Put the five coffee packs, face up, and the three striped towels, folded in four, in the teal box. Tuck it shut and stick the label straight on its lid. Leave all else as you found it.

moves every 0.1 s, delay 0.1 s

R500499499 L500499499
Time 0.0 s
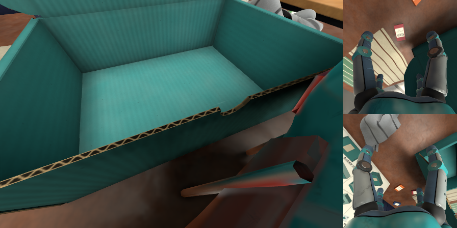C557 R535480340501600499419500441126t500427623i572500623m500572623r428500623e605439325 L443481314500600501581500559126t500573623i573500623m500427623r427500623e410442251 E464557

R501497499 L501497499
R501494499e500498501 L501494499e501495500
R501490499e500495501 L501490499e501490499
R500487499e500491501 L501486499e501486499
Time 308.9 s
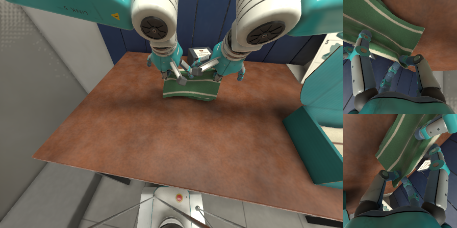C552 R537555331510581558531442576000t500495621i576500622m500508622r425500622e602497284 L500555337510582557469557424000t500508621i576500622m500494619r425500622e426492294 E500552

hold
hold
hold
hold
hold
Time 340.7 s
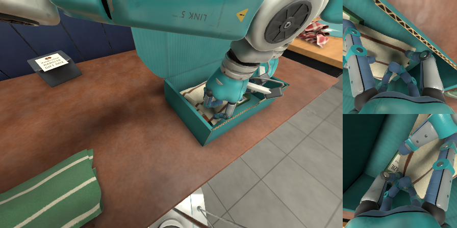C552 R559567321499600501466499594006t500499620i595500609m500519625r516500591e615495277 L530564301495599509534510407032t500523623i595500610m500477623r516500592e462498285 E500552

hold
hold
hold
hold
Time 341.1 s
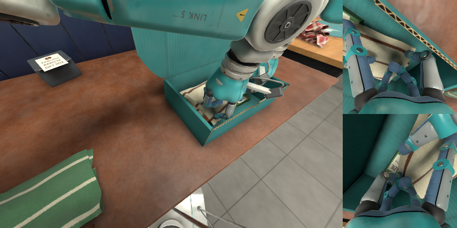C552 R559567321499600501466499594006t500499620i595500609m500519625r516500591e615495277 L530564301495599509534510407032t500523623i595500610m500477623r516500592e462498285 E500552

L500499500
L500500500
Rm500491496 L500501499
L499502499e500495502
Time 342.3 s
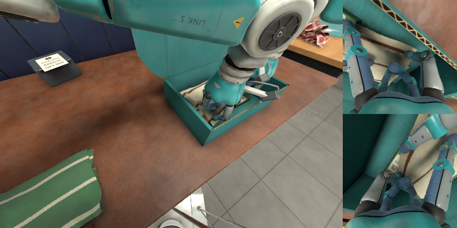C552 R559568321499600501466499594005t500499620i595500609m500518625r516500591e615495277 L530566301495599509534510407032t500522623i595500610m500477623r516500592e463497285 E500552

hold
hold
hold
R499500500 L498500501 B500500499
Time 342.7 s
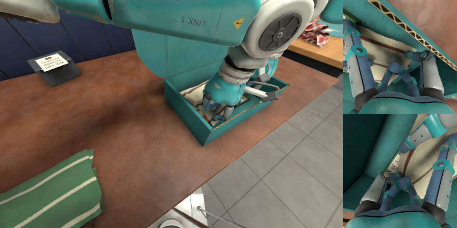C552 R559568321499600501466499594005t500499620i595500609m500518625r516500591e615495277 L530566301495599509534510407032t500523623i595500610m500477623r516500592e463497285 E500552

R498500502 L497500503 B499500496
R497500504500499500500 L496500505501499500500 B497500491
R497499506 L496500506 B495500486
R496499507500499500500 L496501507501499500500 B494500482
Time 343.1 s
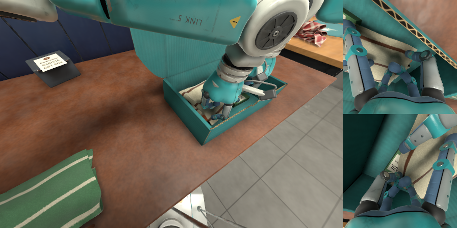C552 R558567323499600501465499594005t500499620i595500609m500517624r516500591e613495278 L529566303495599509535510407033t500523623i595500610m500477623r516500592e462497285 E500552

R494500509500498500500 L495500508500498500500 B493499479
R492500511500497499500m500492497 L493500509500497500500 B493498478
R490500512500497499500m500492497 L492499509500497500500 B493498477
R489500513500497500500 L491499509500497500500 B493497477
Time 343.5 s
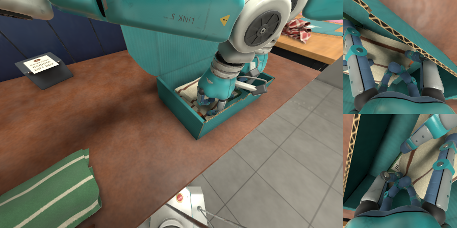C552 R554568328500600501461499592002t500500619i595500609m500515623r516500591e608495282 L526566307495599509538510408033t500523623i595500610m500477623r516500592e460497286 E500552

R489499512500497500500m500492497 L491499509500497500500 B493496478
R489499511500497500500 L492499508500497500500 B493495479
R490499509500497500500t500503498m500492497 L492499506500497500500 B495494481
R491499507500497500500t500503497 L493499504500497500500 B496494483
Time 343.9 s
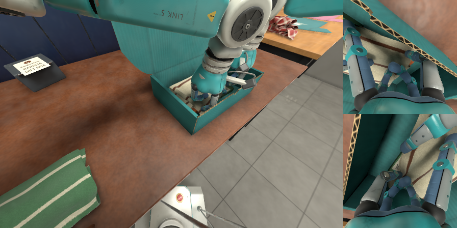C552 R550568333500600500457500590002t500499620i595500609m500513623r516500591e602495285 L522566311494599509543510410033t500523623i595500610m500477623r516500592e457496288 E500552

R493500505m500492496 L495500502500498500500 B498493489
R493499502500498500500m500492496 L495499501500498500500
R494499503t500503498 L495499500
R493499503500498500500 L494500500500498500500
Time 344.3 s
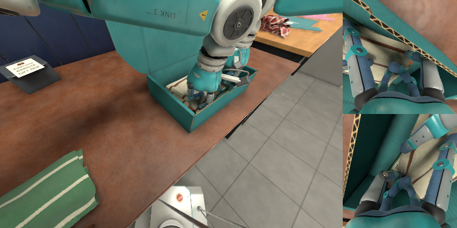C552 R547568335500600500454500589001t500498619i595500609m500512623r516500591e598496286 L520566312494599508545510411032t500523623i595500610m500478623r516500592e455496288 E500552

R493499501 L495500500
R496499501 L497499501
hold
L499500500
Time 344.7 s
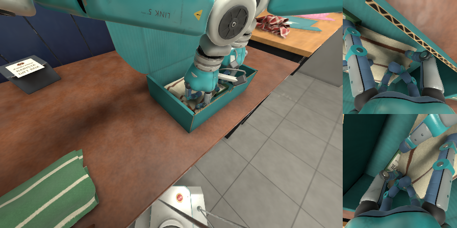C552 R545568336500600500453500588001t500498620i595500609m500512623r516500591e596496287 L519566312494599508546510412032t500524623i595500610m500478623r516500592e453496289 E500552

R499499499501499500500t500504498
L499500500
R500499500500500500500
R500499500 L500499499 B500500500
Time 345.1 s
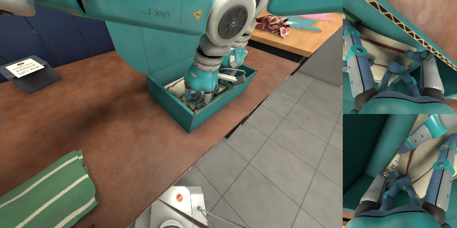C552 R545568336500600500453500588001t500498620i595500609m500513623r516500591e596496287 L518566312494599508546510412033t500524623i595500610m500478623r516500592e453497289 E500552

hold
hold
R500499499
L500499500
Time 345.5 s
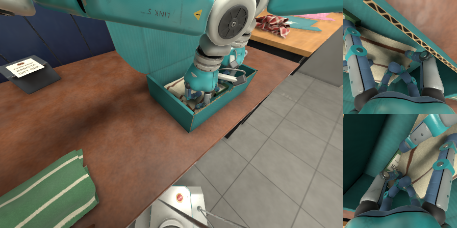C552 R545568336500600500453500588001t500498620i595500609m500513623r516500591e596496287 L518566312494599508546510412033t500523623i595500610m500477623r516500592e453496289 E500552

L499500501
L499501502
L499502502
hold
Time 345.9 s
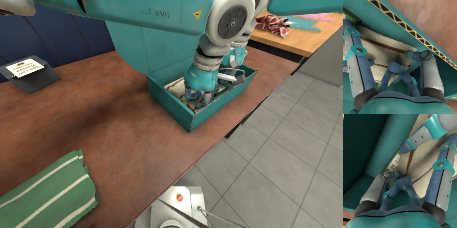C552 R545568336500600500453500588001t500498620i595500609m500513623r516500591e596496287 L518567312494599508546510412033t500524623i595500610m500478623r516500592e454496289 E500552

hold
hold
L499503501
hold
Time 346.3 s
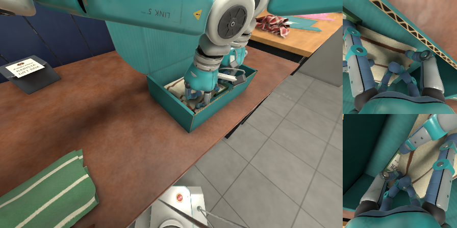C552 R545568336500600500453500588001t500498620i595500609m500513623r516500591e596496287 L519567313494600508546510412033t500524623i595500610m500478623r516500592e454497289 E500552

L498502501
hold
hold
Lt500498500m500504501
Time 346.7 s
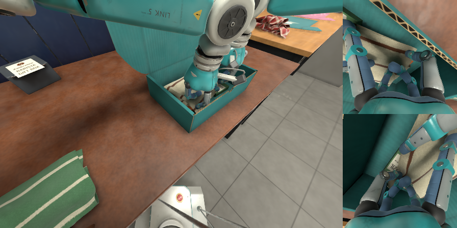C552 R545568336500600500453500588001t500498620i595500609m500513623r516500591e596496287 L519567313494600508546510412033t500524623i595500610m500478623r516500592e454497289 E500552

Lt500495502
hold
Lt500494501
Lt500491499
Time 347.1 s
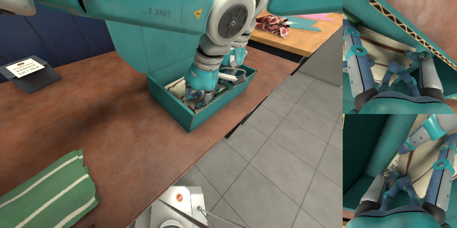C552 R545568336500600500453499588001t500498620i595500609m500513623r516500591e596496288 L519566312495600508546510412027t500522625i595500610m500481623r516500592e454496289 E500552

Lt500490498
hold
hold
Lt500492497
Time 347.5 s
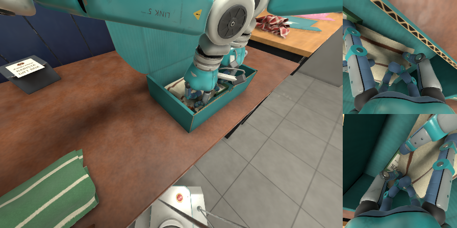C552 R545568336500600500453500588001t500498620i595500609m500513623r516500591e596496287 L519566313494599508546510412022t500516625i595500610m500481623r516500592e454496289 E500552

Lt500489495
Lt500486494
Lt500486493
Lt500486493
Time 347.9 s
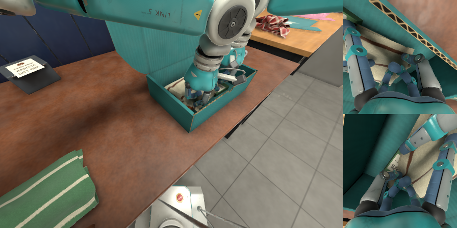C552 R545568336500600500453500588001t500498620i595500609m500513623r516500591e596496287 L519566313494599509546510412014t500508622i595500610m500480623r516500592e454496289 E500552

Lt500495497
Lt500504502
Lt500509504
Lt500508504
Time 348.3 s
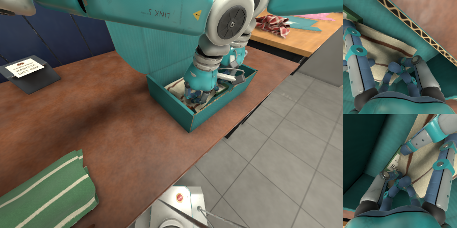C552 R545568335500600500453500588001t500498620i595500609m500513623r516500591e596496287 L518567313494599509546511412009t500505620i595500610m500483623r516500592e454496289 E500552

hold
hold
hold
L499502499
L498501500
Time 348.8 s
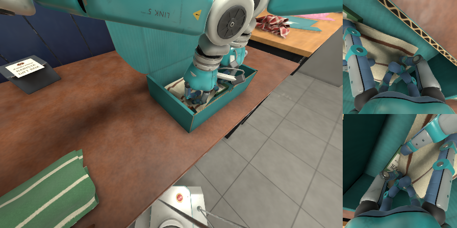C552 R545568336500600500453500588001t500498620i595500609m500513623r516500591e596496287 L518567313494599509546511412010t500507621i595500610m500484622r516500592e453496289 E500552

L497501502
L495500503
L494500505
L494500505
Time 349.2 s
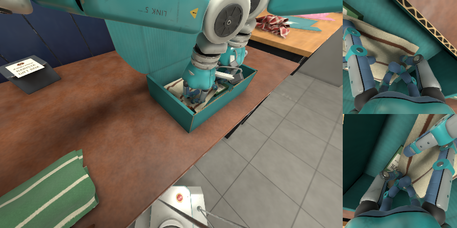C552 R545568336500600500453500588001t500498620i595500609m500513623r516500591e596496287 L517566314494599508546510412012t500509622i595500610m500484623r516500592e452496290 E500552

L494500505
L494500505
L494499506
L494499505
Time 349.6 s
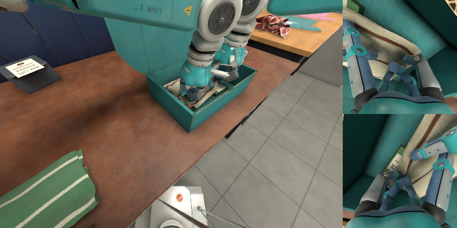C552 R545568336500600500453500588001t500498620i595500609m500513623r516500591e596496287 L515566317494599508546510412014t500510622i595500610m500483623r516500592e451496290 E500552

L496500503
hold
hold
L499497500501499501500
L499494500502499502500
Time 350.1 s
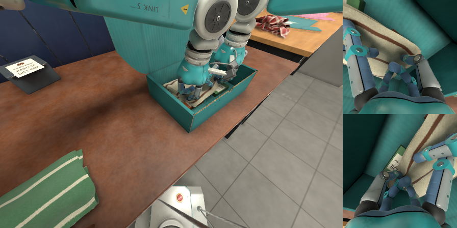C552 R545568336500600500453500588001t500498620i596500609m500513623r516500591e596496287 L514566317494599508546510412015t500510622i596500609m500482623r516500592e450495290 E500552

Rt500504497 L499492500503499503500
L500492500503499503500
L500494500
hold
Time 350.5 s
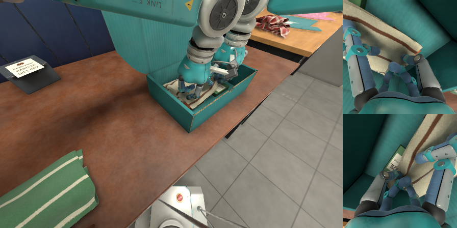C552 R545567336499600500453500588001t500498619i597500608m500513623r516500591e596495287 L514564317490599512546515413016t500511623i595500610m500482623r516500592e452494291 E500552

hold
Rt500505496
hold
R500498499500500500500 L500499499500500500500
hold
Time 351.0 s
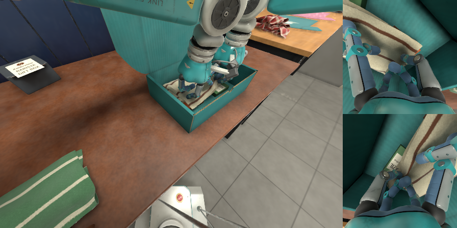C552 R545567336499600499454500589001t500498619i597500608m500512623r516500591e596495287 L514564317489599512546516412016t500511623i595500610m500482623r516500592e452494291 E500552

R500499499
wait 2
Lm500496499
hold
Lm500496499
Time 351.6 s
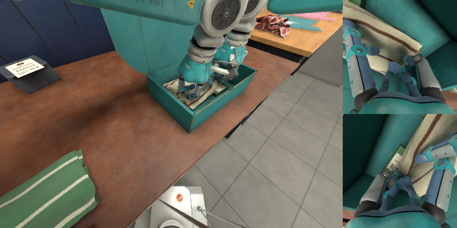C552 R545567336499600500453500589001t500498619i597500608m500512623r516500591e596495287 L514564317489599512546516412017t500511623i595500610m500481623r516500592e452494291 E500552

Lm500495500
Lm500494500
Lm500494500
Lm500494500
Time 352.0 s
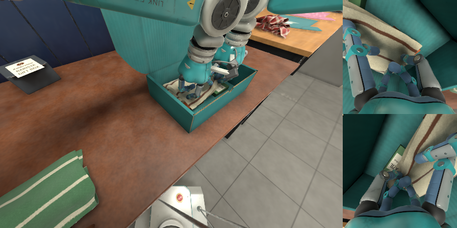C552 R545567336499600500453500589001t500498619i597500608m500512623r516500591e596495287 L514564317489599512546515412023t500511623i595500610m500475622r516500592e452494291 E500552

Lm500493501
Lm500493501
Lm500493500
Lm500495500
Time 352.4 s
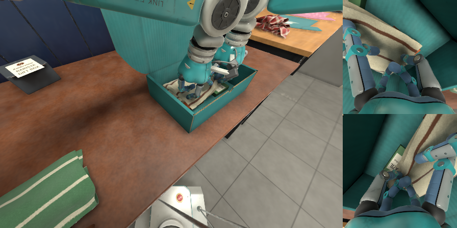C552 R545567336499600500453500589001t500498619i597500608m500512623r516500591e596495287 L514564317489599512546516412030t500511623i595500610m500467623r516500592e452494291 E500552

hold
L500498499
L503499496
L505500494
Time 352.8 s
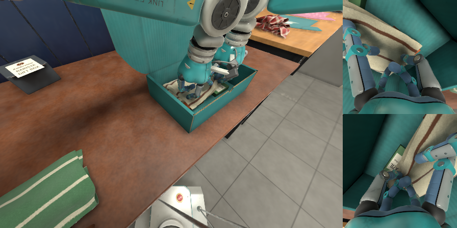C552 R545567336499600500453500589001t500498619i596500608m500512623r516500591e596495287 L514564317489599512546516412034t500511623i595500610m500464623r516500592e452494291 E500552

L507500492
L507500491501500499500
L506501491
L506501492
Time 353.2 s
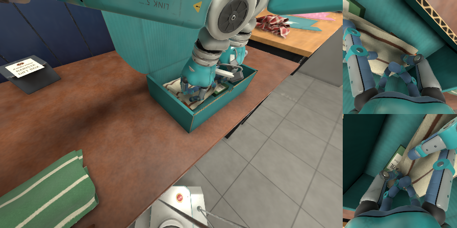C552 R545567336499600500453500588001t500498619i596500609m500512623r516500591e596496287 L516564314490599513546516413034t500511623i595500610m500464623r516500592e454494290 E500552

hold
hold
Rt500504497
L500498499
